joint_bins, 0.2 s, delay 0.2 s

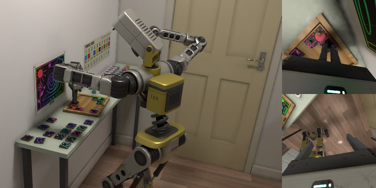R joints -4 107 34 131 -57 100 -131, 269 -300 257, 0 0 -100, 0 -100 0, 110. L joints 93 26 -105 83 -85 77 -57, 500 114 47, 0 0 -100, 92 -39 0, 11. Torso joints 355. Base. Camera -942 1292 904, 57 -72 -39, -76 -65 9

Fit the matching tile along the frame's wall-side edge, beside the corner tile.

128 128 128 128 128 128 128 255 127 128 128 128 127 127 135 1 128 128 128 128
